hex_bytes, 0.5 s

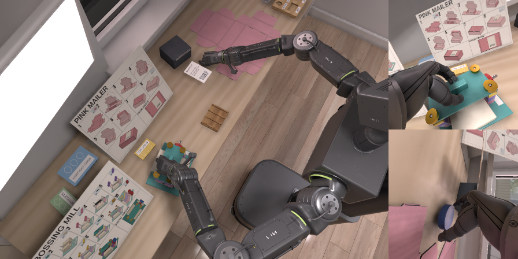R 93 1153 864, -17 74 66, -97 1 -25, 49, tips 13 -2 105, 13 81 106, 6 37 62, -8 34 55, -18 33 50. L -75 1059 301, 13 94 32, 93 0 -36, 34, tips 13 -16 105, 20 -62 105, 5 -63 106, -8 -34 55, -18 -33 50. Base. Camera 1178, 2 92 38, 100 -2 0

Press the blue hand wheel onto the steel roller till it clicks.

81D80281780080080085280784680180379D803800800800800800800800800800800800800800800800933800800800800800800800800800800800800800800800800800800
